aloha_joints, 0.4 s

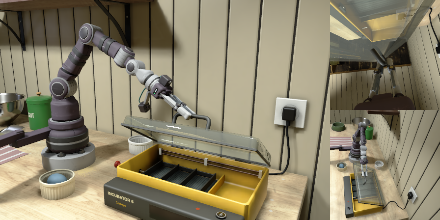R joints -22 28 -25 98 -3 -2 5, 434 3 227, 85 -6 -53, 1 99 -10, 10. Camera 740 -609 405, -50 83 -24, 86 52 0
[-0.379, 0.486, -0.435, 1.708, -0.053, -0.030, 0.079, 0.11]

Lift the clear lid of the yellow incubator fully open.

[-0.735, 0.565, -0.352, 1.442, 0.380, 0.205, 0.144, 0.00]
